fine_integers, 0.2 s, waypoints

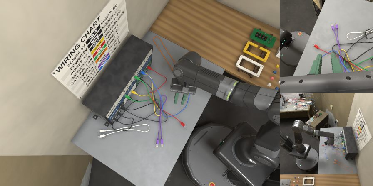R 493 133 955, -32 40 -86, 77 63 0, 23. Base. Camera 436 434 1878, 23 -20 -95, -68 -73 -1
49303,13309,95455,-11309,-23868,-3137,2271,0,0,0

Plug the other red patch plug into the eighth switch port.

47359,13725,93241,-7818,-25009,-2180,2271,-8,-3,0
